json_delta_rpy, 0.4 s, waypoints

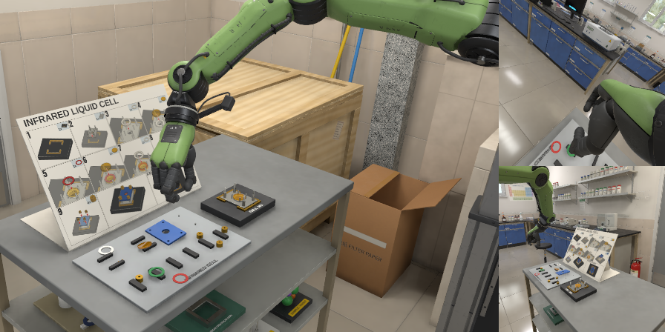R 423 -577 195, -1 13 -99, 97 25 2, 20, tips 17 22 107, 17 71 108, 6 43 74, -10 40 66. Base. Camera 1070 -47 658, -78 -47 -42, -54 84 7

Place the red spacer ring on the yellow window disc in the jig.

{"arm": {"position": {"x": -0.4, "y": -0.2, "z": -108.6}, "grip": 0.20, "thumb": {"thumb_x": -0.1, "thumb_y": -0.4, "thumb_z": 0.0}, "index": {"index_x": -0.3, "index_y": 0.1, "index_z": 0.0}, "middle": {"middle_x": 0.0, "middle_y": 0.8, "middle_z": -0.7}, "ring": {"ring_x": 0.0, "ring_y": -0.2, "ring_z": -0.5}}}
